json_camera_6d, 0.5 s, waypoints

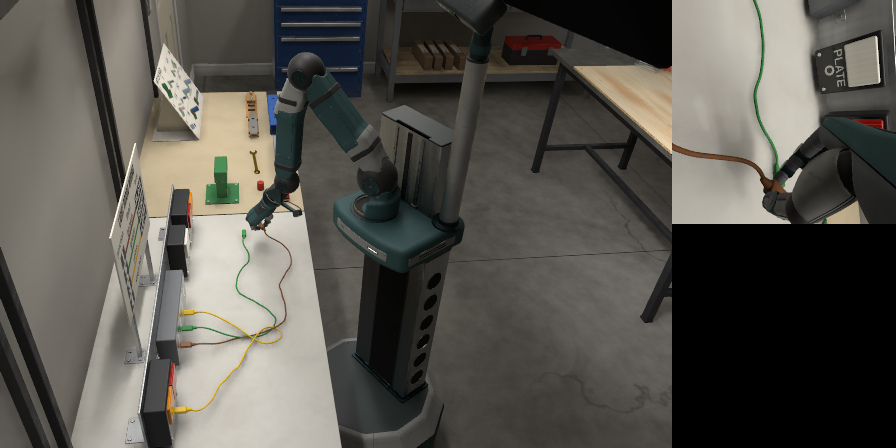R -242 6 1982, -1 35 94, -89 42 -16, 3, tips 15 34 124, 16 59 125, 7 45 62. Base. Camera 1256, 4 -81 -59
{"arm": {"position": [-0.242, 0.006, 1.982], "rotation": [0.450, 0.837, -0.312, -0.893, 0.419, -0.165], "gripper": 0.003, "thumb": [0.015, 0.034, 0.124], "index": [0.016, 0.059, 0.125], "middle": [0.007, 0.045, 0.062]}, "base": [0.000, 0.000, 0.000]}

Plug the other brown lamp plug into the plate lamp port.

{"arm": {"position": [-0.288, 0.046, 1.926], "rotation": [0.761, 0.647, -0.036, -0.623, 0.715, -0.317], "gripper": 0.000, "thumb": [0.016, 0.040, 0.122], "index": [0.017, 0.052, 0.123], "middle": [0.007, 0.045, 0.063]}, "base": [0.000, 0.000, 0.000]}
